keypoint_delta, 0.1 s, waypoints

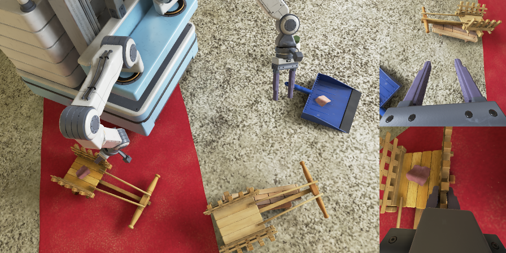R -522 1212 569, -61 79 5, 41 26 87, 16. L 226 968 668, -3 79 -61, -93 -25 -28, 48. Camera 1279, -9 86 50, 99 11 0

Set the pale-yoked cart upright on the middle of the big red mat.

R500503501508504512495497486 L501500500498500501498500500
